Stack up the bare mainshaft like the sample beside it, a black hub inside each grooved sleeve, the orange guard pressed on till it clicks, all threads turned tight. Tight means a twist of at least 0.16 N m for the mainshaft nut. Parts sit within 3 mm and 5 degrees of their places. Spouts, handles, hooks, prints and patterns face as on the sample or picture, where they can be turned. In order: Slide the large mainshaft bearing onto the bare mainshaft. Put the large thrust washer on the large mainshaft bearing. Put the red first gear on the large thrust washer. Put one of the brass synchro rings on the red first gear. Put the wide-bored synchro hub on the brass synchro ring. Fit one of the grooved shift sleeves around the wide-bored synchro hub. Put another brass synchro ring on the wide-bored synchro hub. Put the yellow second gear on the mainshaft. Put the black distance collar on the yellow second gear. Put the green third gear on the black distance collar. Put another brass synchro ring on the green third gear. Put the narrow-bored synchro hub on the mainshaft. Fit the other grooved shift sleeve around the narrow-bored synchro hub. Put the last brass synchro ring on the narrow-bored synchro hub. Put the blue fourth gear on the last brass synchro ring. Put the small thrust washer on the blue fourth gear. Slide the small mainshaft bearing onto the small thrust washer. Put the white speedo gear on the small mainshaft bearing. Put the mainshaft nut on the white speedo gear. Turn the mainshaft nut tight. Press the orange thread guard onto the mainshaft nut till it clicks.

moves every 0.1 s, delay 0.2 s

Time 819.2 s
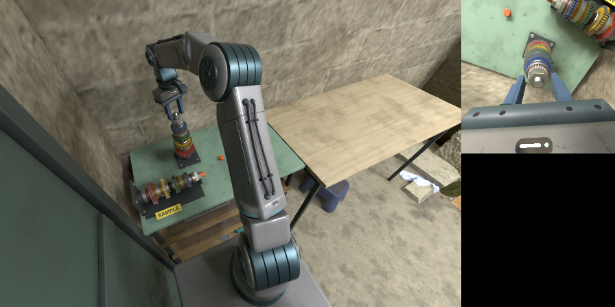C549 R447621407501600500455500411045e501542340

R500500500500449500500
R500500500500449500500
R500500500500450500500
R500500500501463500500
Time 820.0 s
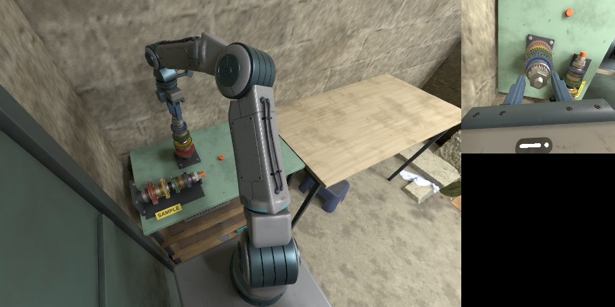C549 R447621407500600500567500426045e507545344

hold
hold
hold
hold
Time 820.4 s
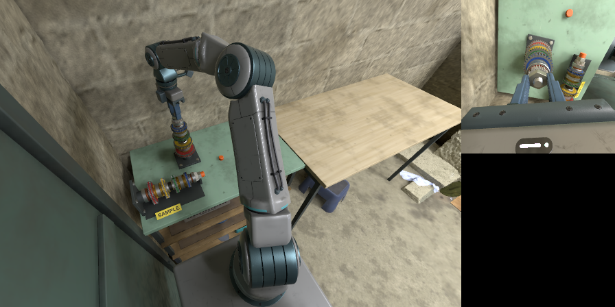C549 R447621407500600500567500426029e507545344

R500500500500513500500
R500500500499534500500
R500500500499547500500
R500500500500551500500
R500500500500551500500
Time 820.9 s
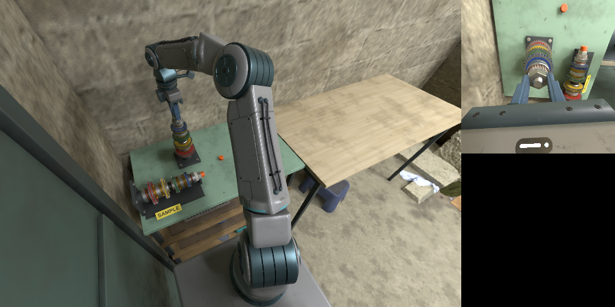C549 R447621407500600500540500408029e504544343

R500500500500551501500
R500500500500551501500e494498495
R500500500500551501500
R500500500500550501500
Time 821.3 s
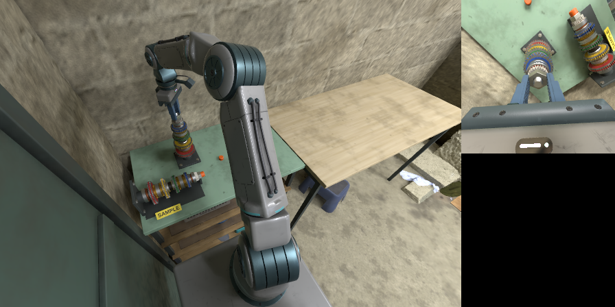C549 R447621407501600500465500406029e500542340

R500500500500551501500
R500500500500551501500
R500500500500551501500
R500500500500551501500
